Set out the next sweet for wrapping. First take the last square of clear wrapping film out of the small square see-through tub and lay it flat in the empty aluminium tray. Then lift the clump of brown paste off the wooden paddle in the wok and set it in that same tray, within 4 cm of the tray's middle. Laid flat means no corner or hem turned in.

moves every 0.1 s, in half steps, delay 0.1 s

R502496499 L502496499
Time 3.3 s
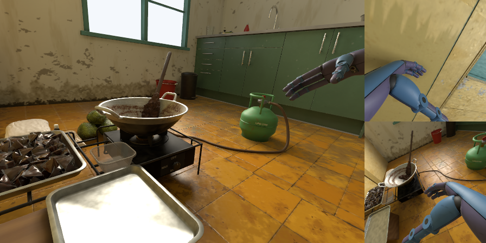C518 R583506365420554472488532594116t515473639i523611642m506611642r489611637e741484310 L457472248419536547554511583116t515527639i523389642m506389642r489389637e563514147

R502504499e488530482 L502508499
R504520498e471576454 L502528499e502530504
R504536498499500498500e460602442 L501544497501500497500e500550504
R502532499e460598451 L501534497e496554509
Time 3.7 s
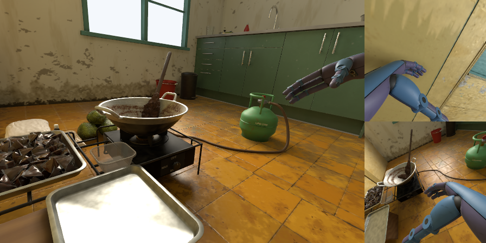C518 R583511365421554472489532594116t515473639i523611642m506611642r489611637e736497302 L457479248420537547554510583116t515527639i523389642m506389642r489389637e563520147

R497514499501500502500e461580462 L499506498501500502500e491536509
R497498499e468554470 L500488500500500504500
L500482500
hold
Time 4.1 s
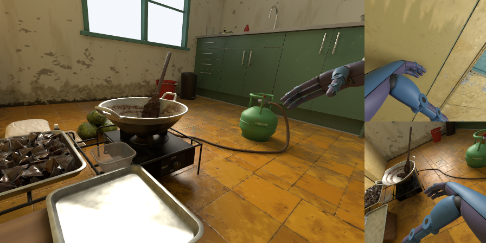C518 R583513365421554472488532594116t515473639i523611642m506611642r489611637e730508296 L457478248419535547554511584116t515527639i523389642m506389642r489389637e561524149

hold
hold
R475500500508498498500t500501500i500499500m500499500r500499500
R447504499514494492500t500504502i500496500m500496500r500496500
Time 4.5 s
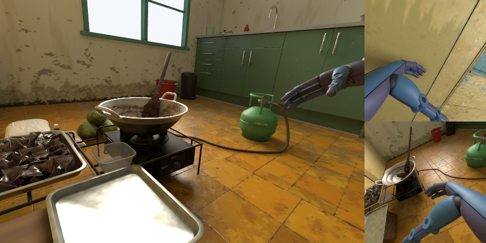C518 R581513365421555472488530595116t515473639i523611642m506611642r489611637e729509297 L457479248419535547554511584116t515527639i523389642m506389642r489389637e562524149

R419510498523490488500t500507502i500493500m500492500r500492500 L502498499
R402514498528490485500t500509502i500490500m500490500r500490500
R391514500532488483500t500508501i500495500m500495500r500495500
R391512500532488483500t500506500i500495500m500495500r500495500
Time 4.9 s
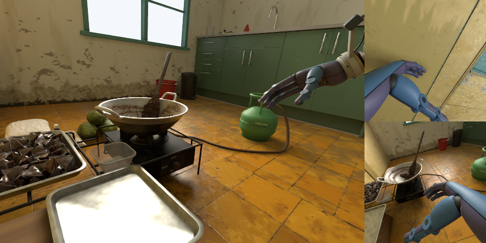C518 R561518365429567478483513598103t515483641i523601642m506601642r490602637e712517310 L457479248419536547554511584116t515527639i523389642m506389642r489389637e562524149

R393512499532488483500t500503501i500499500m500499500r500496500e404526574
R392514497532488483500t500509502i500494500m500496500e401520574
R392514497532488483500t499500500i500498500m500498500e398516568
R392514497530488484500t500504500i500498500e395512563
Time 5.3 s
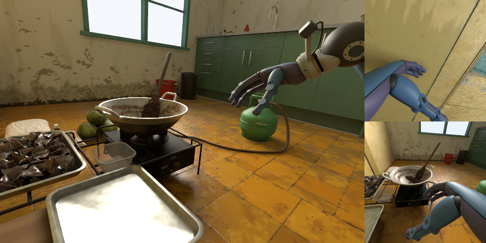C518 R539522366440580489474494596092t515490643i523596642m506598642r490598637e691522326 L457479248419536547554511584116t515527639i523389642m506389642r489389637e562525149

R392514497530488484500t500508501i500496501m500497500e395506559
R392516497532488483500t500497499i500501500m500499500e394502552
R392514497533488485500i500501500e391500547
R392514497530488484500m500501500e393498542
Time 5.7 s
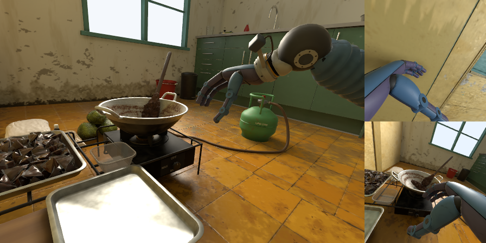C518 R516527366451587504464476590093t515489642i523596642m506596642r490598637e669522337 L457479248419535547554511584116t515527639i523389642m506389642r489389637e562524149

R393516496530488484500e392496535
R392514497531488486500e391492529
R393518496530488484500e393492521
R398518496530488484500e396492513
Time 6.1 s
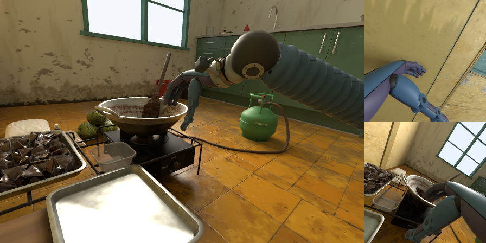C518 R493532366461590520453462579096t515486641i523597642m506597642r490598637e646521344 L457479248419536547554511584116t515527639i523389642m506389642r489389637e562525149

R405520497530488484500e404492506
R411524495528488485500e413494499
R414534496520492491500e416502484
R417546497e423510471
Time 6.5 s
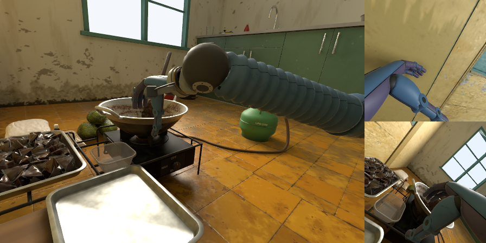C518 R474538367469588535443453567096t515486641i523597642m506597642r490598637e626519344 L457479248419535547554511584116t515527639i523389642m506389642r489389637e562524149

R431554498
R447550499
R465538498
R478526498
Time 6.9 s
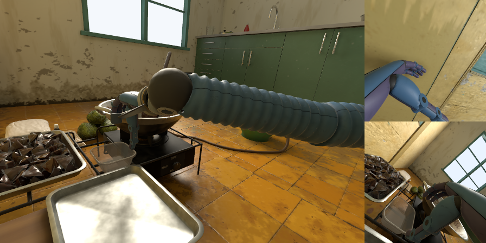C518 R461549367469588536442453567096t515486641i523597642m506597642r490598637e615521338 L457479248419535547554511584116t515527639i523389642m506389642r489389637e562525149

R490512499
R497500499
R502496499500500500500
hold
hold
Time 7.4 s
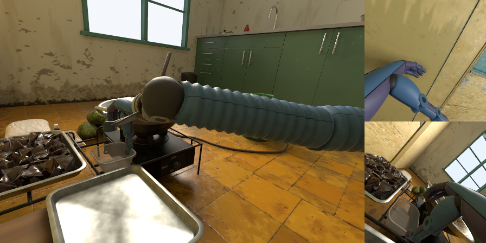C518 R460551367469588535442453566096t515486641i523597642m506597642r490598637e614522337 L457479248419535547554511584116t515527639i523389642m506389642r489389637e562525149

R500496500
Rt513499500
hold
Rt513499500
Rt513499499
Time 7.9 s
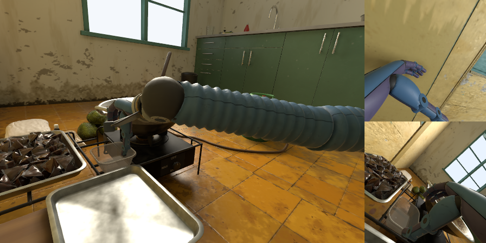C518 R460551367469588535442453567097t528485641i523597642m506597642r490598637e614522337 L457479248419535547554511584116t515527639i523389642m506389642r489389637e562525149

Rt513499498
Rt513500498
Rt513500497
Rt513500497
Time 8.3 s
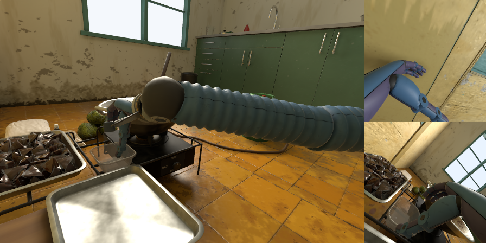C518 R460551367469588535442453567098t544484639i523597642m506597642r490598637e614522337 L457479248419535547554511584116t515527639i523389642m506389642r489389637e562525149

Rt513500497
Rt513500496
Rt512501496
Rt512501496
